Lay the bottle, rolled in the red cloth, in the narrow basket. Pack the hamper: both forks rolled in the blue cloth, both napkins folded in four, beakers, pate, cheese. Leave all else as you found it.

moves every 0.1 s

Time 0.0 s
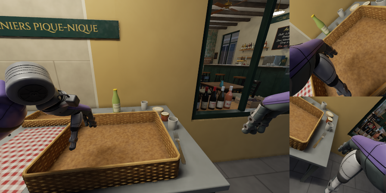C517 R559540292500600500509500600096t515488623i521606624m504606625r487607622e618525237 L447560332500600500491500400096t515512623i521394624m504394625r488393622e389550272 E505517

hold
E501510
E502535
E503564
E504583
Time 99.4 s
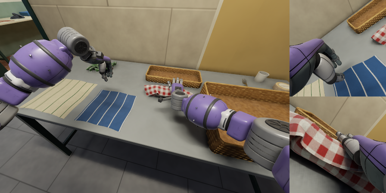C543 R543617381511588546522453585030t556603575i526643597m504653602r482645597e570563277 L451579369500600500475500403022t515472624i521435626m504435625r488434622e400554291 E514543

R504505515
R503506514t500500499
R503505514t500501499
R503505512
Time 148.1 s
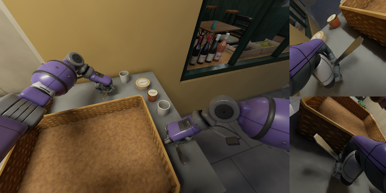C545 R527611292497600500400497491000t518539605i519551607m506544564r490542558e611550256 L445611363500600500401500484000t518460605i519448607m506456565r490457557e414562290 E506546

R501492500 L500491500i500503499
R501495500
L500498500
Lt500497499
hold
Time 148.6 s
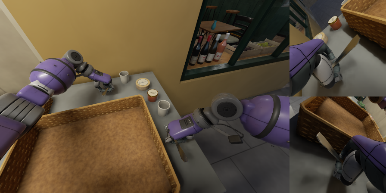C546 R527609292497600500400497491000t518540605i519552607m506544564r490542558e611549255 L445609362500600500401500484000t518460606i519448607m506456565r490457557e413561290 E506546

R499501500 L501501500
R499505500 L501505500t500498499i500502499r500500501
R499509500 L500509500t500499499m500500502r500501502
R499511500 L500511500
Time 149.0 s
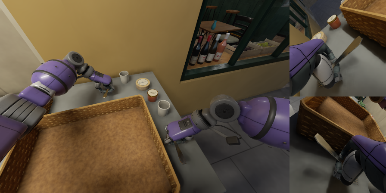C546 R527611292497600500400497490000t518540605i519552607m506544564r490542558e611550256 L445611363500600500401500484000t517460606i519448607m506456565r490458558e414562290 E506546

R499511500 L500511500m500500502r500501502
R499511500 L500511500m500500502
R499511499 L500511500
R499511499 L500511500
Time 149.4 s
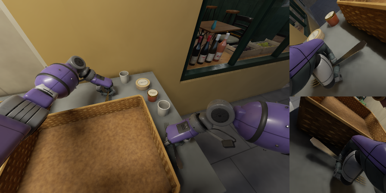C546 R526616292497600500400497491000t518540605i519552607m506544564r490542558e610553256 L445616362500600500401500484000t517460606i519448607m506456568r490459560e415563290 E506546

R499510500e499501502 L500510500
R499507500 L500507500
hold
Ri500497499
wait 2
Rt500499500i500502500m500500502r500499502 Lt500501500i500498500m500500502r500500502
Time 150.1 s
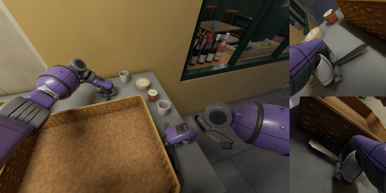C545 R526618292497600500400497491000t518540605i519551607m506544564r490542558e609553256 L445618362500600500401500484000t517460606i519448607m506456568r490459560e416564290 E506546

Rt500493502i499509501m500497504r500499505 Lt500507501i499491500r500501504
Rt500489501i498514501m500499505r500499506 Lt500511502i498487501m500500502r500501505
Rt500489501i498513501m500500504r500499506 Lt500510502i498488501m500500502r500501504
Rt500490501i499510500m500501506 Li499491500m500500502
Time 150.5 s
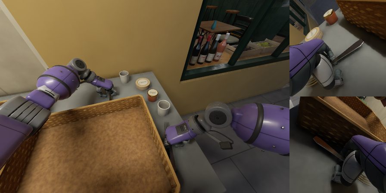C545 R526618292497600500400497491007t518531606i518563607m506543569r490541564e609553256 L445618363500600500401500484008t517469607i518437608m507456570r490460565e416564290 E506546

Ri499506500m500500503 Lt500504500m500500502r500500501
Rt500495501m500500503 Lt500503499m500500503
Rt500500501i500498499
Rt500504500i501495499m500500499r500500497 Lt500498499i500501500
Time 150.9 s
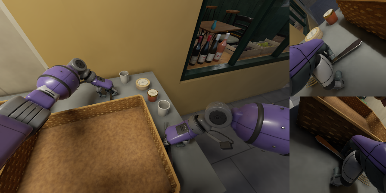C545 R526618292497600500400497490014t518527606i517568607m506543573r490540566e609553256 L445618363500600500401500484014t517473606i517432607m507456573r490460566e416564290 E506546

Rt500504499m500500497 Lt500495499i500504499m500500498r500500497
R500501500t500504499m500500497r500500497 Lt500495499m500500497
Ri500498499m500500497r500500497 Lm500500497r500500497
Rt500498501i500502501m500501504r500500503 Lm500500497r500500497
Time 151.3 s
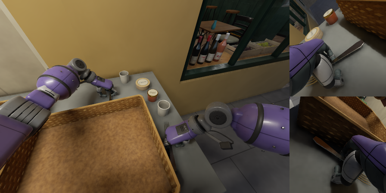C546 R526618292497600500400497491007t518531605i518563607m506543569r490540562e609553256 L445618362500600500401500484007t517468605i518435607m507456570r490460563e416564290 E506546

Rt500496502i499503502m500502505 Lm500500497r500500497
Rm500502506r500500504 Lt500504501i500499501m500500505r500500504
Rt500497502i499502501m500500504
Rt500497501m499500504
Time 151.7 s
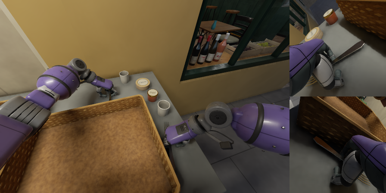C545 R526618292497600500400497491011t518529606i517565608m507545574r490540566e609553256 L445618362500600500401500484009t517470606i518435607m507457571r490460564e416564290 E506546

Rm499500503
Lm499500501
Rm500500501
hold
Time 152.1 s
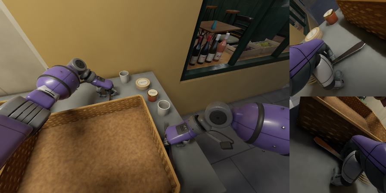C545 R526618292497600500400497491013t518527607i517566608m506544576r490540566e609553256 L445618363500600500401500484011t517471606i518434608m506457574r490460566e416564290 E506546

Rt500499501
Rm501500500 L500500500i499500500
R502499500t499500500m500500499 L498498500
R504497501t499497500i500503499 L496496500t500503500i499497500
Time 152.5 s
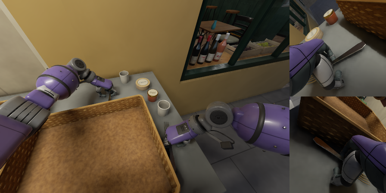C546 R526618292497600500400497491014t517527607i517567608m506544575r490540566e610553256 L444618362500600500401500484011t517472606i517434608m506457574r490460566e416564290 E506546

R504496501 L496495500i499497500
R504496501i500503499 L496495499i499497500
R504496500t500497500i499503500 L496496499t499504500i499496499
R504496500 L496496499i500498499
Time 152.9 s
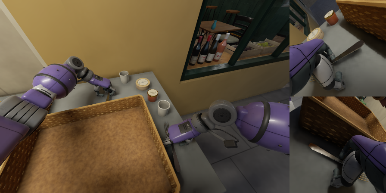C545 R528616292497600500400497491019t517523607i517571607m506544575r490540566e611552255 L443616362500600500401500484018t517476606i517429608m506457575r490460566e414563289 E506546

R504497500t500495499i500504500 L497496500t499506501i499496500
R504497500t500497500i500502500 L496496500t500503500i500498500
R504496501t499495500i499505500 L496497499t499506500i499494500
R504496501 L496497499t500502500i500498500
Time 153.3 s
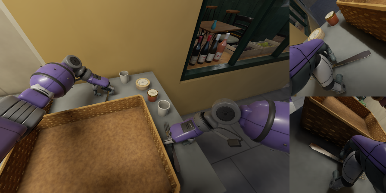C546 R530614292497600500400497490026t516518607i516575608m506544575r490540566e611551254 L441614362500600500401500484026t516482606i516424608m506456575r490460566e413562289 E506546

R504497500t499494503i499506503 L496497499t499506503i499494503
R504498500t500498501i500502500 L497497500t500503501i500498500
R504499501t499495506i499506507 L497498500t499506506i499494507
R503499501 L497500499
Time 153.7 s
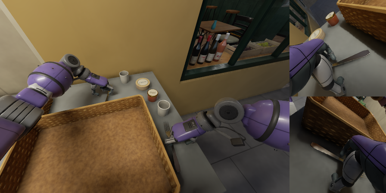C545 R531614292497600500400497491033t516514609i516580610m506544575r490540566e612550253 L440613362500600500401500484032t516486609i516420610m506456575r490460566e413562289 E506546

R502500500 L497500499
Rt500498502 Lt500502502i500499501
Lt500501501
hold
hold
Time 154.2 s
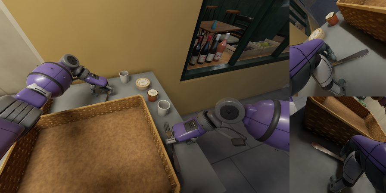C546 R532614292497600500400497491039t515510614i515584615m506544575r490540566e612550253 L439613361500600500401500484038t515490614i515417615m506456575r490460566e412562289 E506546

R497500502 L503501502500503499500
R494500503500500501500 L506501504500505499500
R494500503 L508501505500505499500
R494501503 L507500504500505498500
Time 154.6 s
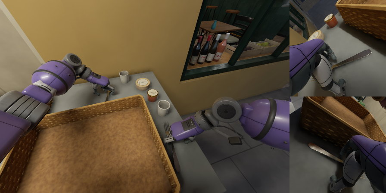C546 R530614293496600500401496491039t515510614i515584615m506544575r490540566e611551254 L441614363502600500401502490038t515490614i515417615m506456575r490460566e416560292 E506546

R493500503 L507500504501506498500
R493500503500500501500 L507500504501506499500
R494500503 L507501504500506499500
R494501503t500503496i500497496 L507501504500505498500t500497496i500503496
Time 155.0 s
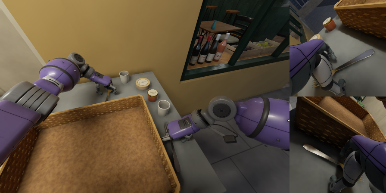C545 R527614295495600500401495491038t515510614i515584615m506544575r490540566e610552256 L445614365505600500400505499038t515490614i515417615m506456575r490460566e423557296 E506546

R496501502t501508492i501492492 L505500502500503499500t501492492i501508492
R498501500t502512493i502488493 L501501501t502488493i502511493
Rt502510496i502490496 Lt502490497i502510497
R499501499t501511499i501490499 L500501500t501489499i501509499
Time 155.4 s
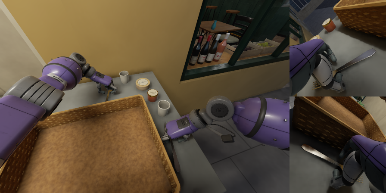C545 R526614295495600500401495491020t517523606i517571607m506544575r490540566e609552257 L445614365505600500400505501019t517477607i517429608m506456575r490460566e427554299 E506546

Ri501495500 Li501505500
R499501500i500495500 L500501500t500496500
Rt499494500i500499500m500500499r500500499 L500501500t499506499i500502499m501500499r500500499
R499501500t500495500i500498500r499500500 Lt500505500i500502500m501500500r500499500
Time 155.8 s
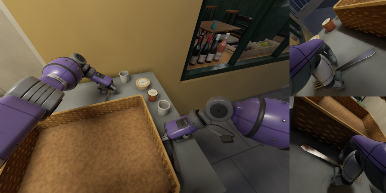C546 R526614295495600500401495491014t517525607i517566608m506543574r490540566e609552257 L445614365505600500400505501015t516475606i518434607m506457574r490460566e427554299 E506546

R499501499t500501500r500500501 L500501500t501499500i500502500r500500501
Rt501504500r500500501 Lt501497500r500500501
R500502500t501504500m500500501 L500502500t501496500
R500503500t500501499i500497499m501500500r500500499 L500503500t500499500i500502500m500500499r500500499
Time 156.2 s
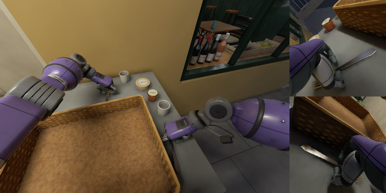C545 R525615295495600500401495491011t517528607i518565608m506543574r490540566e609553257 L445615365505600500400505501011t518472606i518435607m507457574r490460566e428554299 E506546

R500503500t500501500i500499500m500500501 L500503500t500497499i501504499m500500497r500500497
R499503500t500501500i500499500m500501500 L500503500t500501500i499500500m499500500r500500499
R499503500i500501500 L500503500t500499500i500499500r500500501
R500503500i500501500 L500503500m500500502
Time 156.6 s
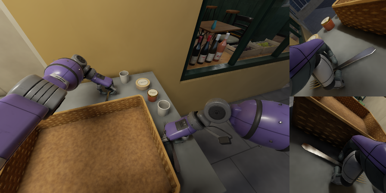C546 R525616295495600500401495491010t517529606i518564607m506544574r490540566e608553257 L445616365505600500400505501010t518471606i518436607m506457574r490460566e429554299 E506546

R500502500
hold
Rm500499500
hold
Rt500503500i500498500 Lt500497500i500502500
Rt500505500i500495500 Lt500495500i500504500
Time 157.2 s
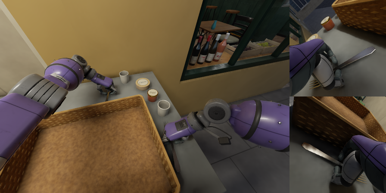C546 R525617295495600500401495491009t517530606i518564607m506543574r490540566e608554257 L445617365505600500400505501008t518470606i518436607m506457574r490460566e430553300 E506546

Li500504500
Ri501495500 Li500505500
Ri501495500 Li501505500
Rt500501500i501495500 Lt500499500i501505500
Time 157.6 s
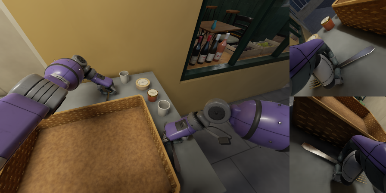C546 R525617295495600500401495491001t517535606i519558608m506543574r490540566e608554257 L445617365505600500400505501001t518465606i518442608m506457574r490460566e430553300 E506546

Rt500502500i500495500 Lt500498500i501505500
Rt500501500i499500500 Lt500497500i500505500
Rt500501499i500499499 Lt500500499i500501499m500500499
Rt501502498i501497498m500500497r500500497 Lt500498498i500502498m500500497r500500497
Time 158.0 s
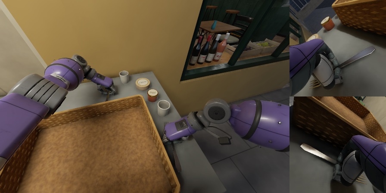C545 R525617295495600500401495491000t517535607i518556608m506543574r490540566e608554257 L445617365505600500400505501000t517465607i519445608m506457574r490460566e430553300 E506546

hold
Rt501503498i501496498m500500497r500500497 Lt501496498i501504498m500500497r500500497
Rt500504499m500500497r500500497 Lm500500497r500500497
Rm500500497 Lm500500497r500500497
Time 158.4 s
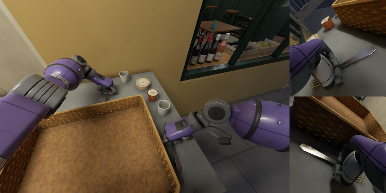C546 R525617295495600500401495491000t518535606i519555607m506543571r490540562e608554257 L445617365505600500400505501000t518465606i519446607m507456571r490460563e430553300 E506546

Rm500500497r500500497 Li500503499m500500497r500500497
Rm500500497r500501498 Lm500500497r500499497
Lm500500497
hold
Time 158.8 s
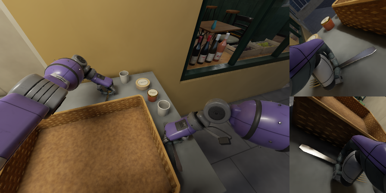C545 R525617295495600500401495491000t518536606i519555607m506543566r490541559e608554257 L445617365505600500400505501000t518464606i519446608m507456566r490459558e430553300 E506546

Rm500501498r500501499 Lm500499498r500499499
hold
hold
R500496500 L500497500
R501493500 L500493500
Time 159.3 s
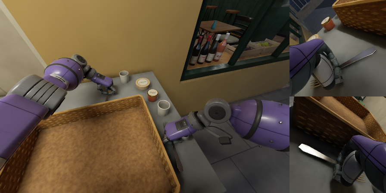C546 R525616295495600500401495490000t517536606i519555607m506544564r490542558e608553257 L445616365505600500400505501000t518464606i519446608m507455564r490458558e429553299 E506546

R501491500 L500491499
R501491500 L500491499
R501491500 L500491499
R501492500 L500491499
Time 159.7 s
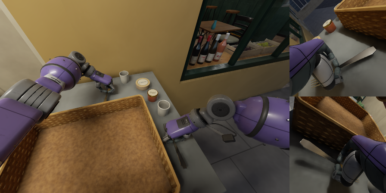C546 R526612295495600500401495491000t517536606i519555607m506544564r490542558e609552257 L445612365505600500400505501000t518464606i519446607m507455564r490458558e425555297 E506546

R501492500 L501491499
R501492501i500497499e502493501 L500492499
R500495501t500503498 L500495500
R500498500 L500499500
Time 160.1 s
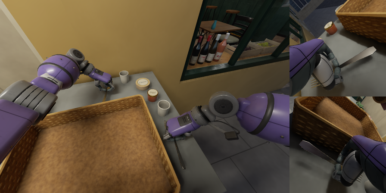C545 R526609295495600500401495491000t517536606i519553607m506544564r490542558e610549257 L445609364505600500400505500000t518464606i519446607m507455564r490458558e422556296 E506546

hold
hold
R501491500 L500491499
R502482501 L501481498e488496496
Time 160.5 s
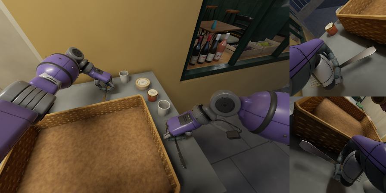C546 R526606295495600500401495491000t517536606i519553607m506544564r490542558e610549257 L446606364505600500400505501000t518464606i519446607m507455564r490458558e422556296 E506546

R502478501 L501478497
R502479501 L500479497
R503479500 L500479498
R503479501 L501478498
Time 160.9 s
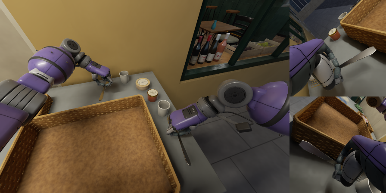C546 R527598295495600500401495491000t517536606i519553607m506544564r490542558e611545256 L446599363505600500400505501000t518464606i519446607m507455564r490458558e417554295 E506546

R503479502 L502479496
R504481504 L504481494
R506483507 L507484492
R508487511 L509486490
